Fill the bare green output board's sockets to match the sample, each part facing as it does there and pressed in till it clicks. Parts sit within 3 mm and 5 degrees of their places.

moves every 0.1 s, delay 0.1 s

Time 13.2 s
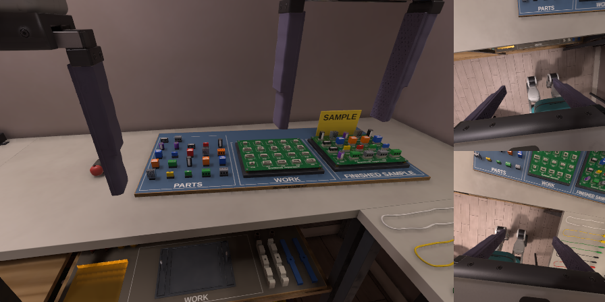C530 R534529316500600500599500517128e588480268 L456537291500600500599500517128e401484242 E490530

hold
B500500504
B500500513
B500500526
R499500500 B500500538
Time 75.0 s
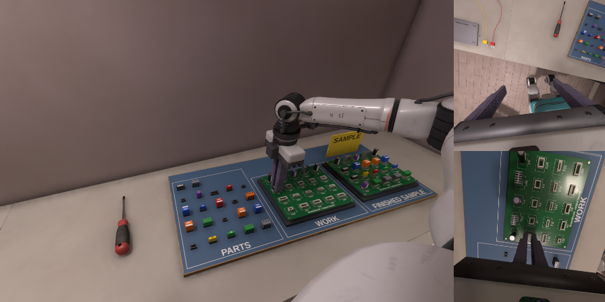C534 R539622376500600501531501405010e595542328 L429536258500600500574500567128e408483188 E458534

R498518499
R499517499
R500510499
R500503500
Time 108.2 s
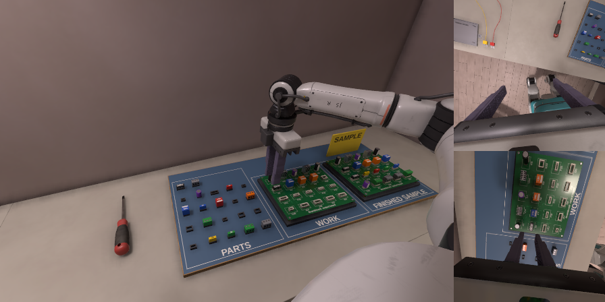C534 R529612372500600501531501405030e589544330 L429536258500600500574500567128e408483187 E458534

R451503486
R451505485
R451506485
R451506486
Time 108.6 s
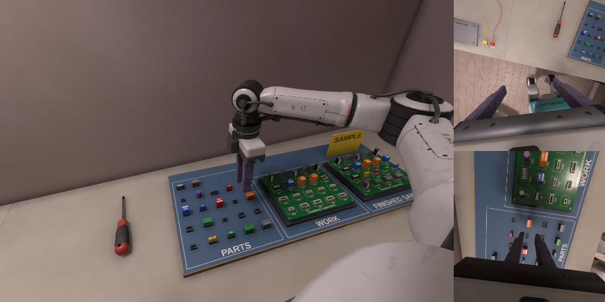C534 R507613366500600501531501405030e574545338 L429536258500600500574500567128e408483187 E458534

R451507486
R451509486
R454510486e461503506
R458509487e462501504
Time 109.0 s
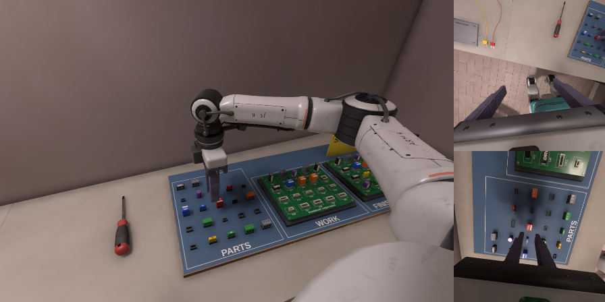C534 R485617359500600501531500405030e556548342 L429536258500600500574500567128e408483187 E458534

R465506490
R475504493
R486503496
R494502499
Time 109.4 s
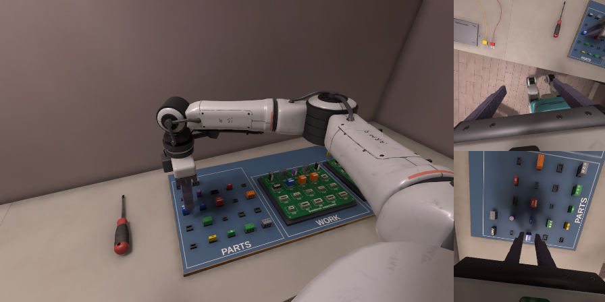C534 R472618355500600501531501405030e545547342 L429535258500600500574500567128e408483187 E458534

hold
R500500500
hold
hold
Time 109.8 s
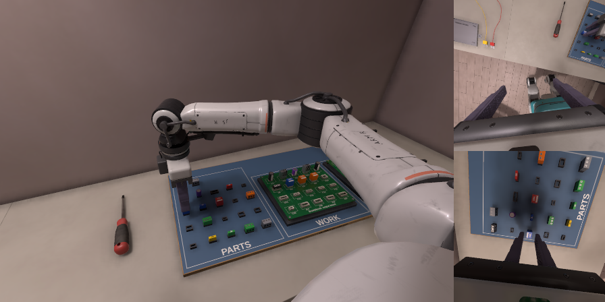C534 R471619355500600501531501405030e545548342 L429535258500600500574500567128e408483187 E458534

R501509501
R501516501
R500516500
R500512500500500500470
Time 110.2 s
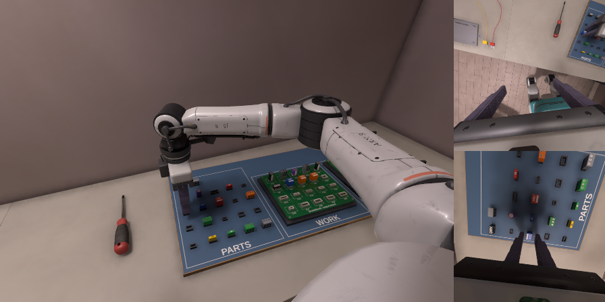C534 R471623356500600501531501405030e545550342 L429535258500600500574500567128e408483187 E458534

R500507500
hold
hold
hold
